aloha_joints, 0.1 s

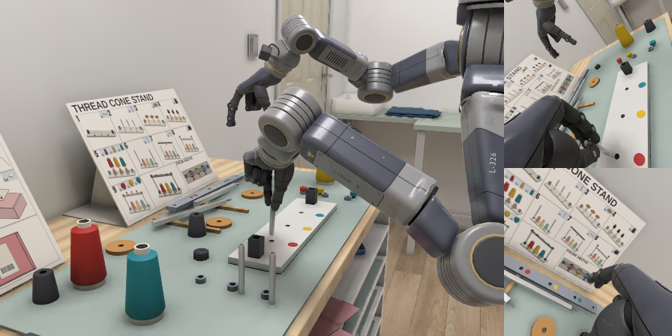R joints 19 74 -65 84 37 -93 57, 593 -74 189, 0 0 -100, 99 -12 0, 96, tips 15 -12 123, 23 106 124, 6 106 125, -10 40 66, -21 39 60. L joints 84 35 -70 111 77 -83 -46, 416 213 104, 15 -21 -97, -54 80 -26, 1, tips 15 -38 124, 23 -53 125, 7 -54 126, -10 -42 59, -22 -40 54. Torso joints 570. Base. Camera 117 961 372, 40 -88 -25, -91 -42 0
[1.469, 0.609, -1.225, 1.933, 1.352, -1.450, -0.808, 0.01, 0.015, -0.038, 0.124, 0.023, -0.053, 0.125, 0.007, -0.054, 0.126, -0.010, -0.042, 0.059, -0.022, -0.040, 0.054, 0.330, 1.292, -1.141, 1.469, 0.648, -1.626, 1.000, 1.00, 0.015, -0.012, 0.123, 0.023, 0.106, 0.124, 0.006, 0.106, 0.125, -0.010, 0.040, 0.066, -0.021, 0.039, 0.060, 0.570, 0.000, 0.000, 0.000]

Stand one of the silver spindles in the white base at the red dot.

[1.483, 0.603, -1.253, 1.921, 1.350, -1.436, -0.829, 0.00, 0.015, -0.044, 0.122, 0.023, -0.052, 0.125, 0.006, -0.051, 0.124, -0.010, -0.042, 0.059, -0.021, -0.040, 0.055, 0.331, 1.290, -1.142, 1.469, 0.646, -1.624, 1.000, 1.00, 0.015, -0.012, 0.123, 0.023, 0.106, 0.124, 0.006, 0.106, 0.125, -0.010, 0.040, 0.066, -0.021, 0.040, 0.061, 0.571, 0.000, 0.000, 0.000]
